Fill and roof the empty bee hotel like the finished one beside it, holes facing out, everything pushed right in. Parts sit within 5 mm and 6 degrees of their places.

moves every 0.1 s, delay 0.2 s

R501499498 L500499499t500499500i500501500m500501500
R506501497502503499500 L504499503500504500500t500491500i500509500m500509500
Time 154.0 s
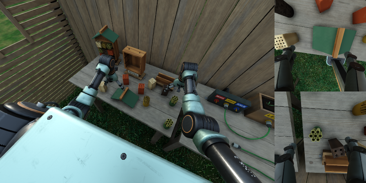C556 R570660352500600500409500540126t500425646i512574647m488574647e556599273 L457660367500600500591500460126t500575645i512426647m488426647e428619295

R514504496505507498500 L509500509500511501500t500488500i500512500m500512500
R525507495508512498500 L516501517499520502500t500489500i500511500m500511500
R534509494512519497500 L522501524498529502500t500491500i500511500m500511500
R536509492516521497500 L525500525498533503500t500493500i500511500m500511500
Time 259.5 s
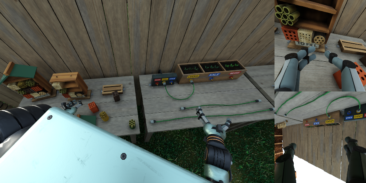C556 R604637300546527584411507546126t500425646i512574647m488574647e548624177 L385681345499542591598481510024t500521646i512479647m488481646e378590249

L554478479501503475500i500487500
L556481479497505475500
L557485479493506475500t500502500
L558492478488509477500
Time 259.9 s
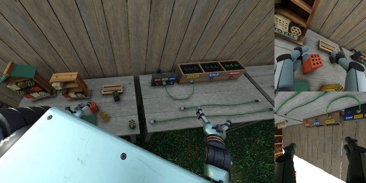C556 R603637300546527584411507546126t500425646i512574647m488574647e547624177 L408672336515535592585448506062t500540646i512461647m488461646e377586242

L558497478485511479500
L554500478482511481500
L551502478480511482500
L543505483480508485500
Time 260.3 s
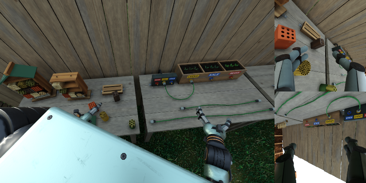C556 R603637300546527584411507546126t500425646i512574647m488574647e547624177 L433668327537540584563423509065t500542646i512459647m488459646e377585238

L536508487479505487500
L528511491477502489500
L523513495477499490500
L521512496476498491500
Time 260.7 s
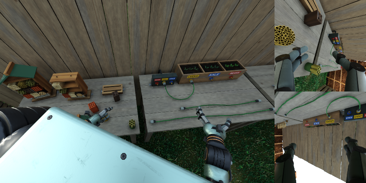C556 R603637300546528584411507546126t500425646i512574647m488574647e547624177 L453670318556551565545415527066t500542646i512459647m488459646e379588236

L520510496476497492500
L519508495476495493500
L519507494475494493500
L518505494476493494500
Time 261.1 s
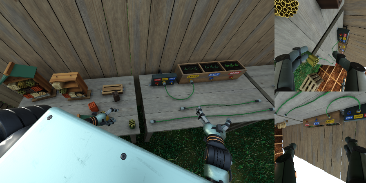C556 R603637300546528584411507546126t500425646i512574647m488574647e547624177 L462676315563563546533425557066t500542646i512459647m488459646e383595238

L519504493475492495500
L517502493475492496500
L517501493474492497500
L516500493475492498500
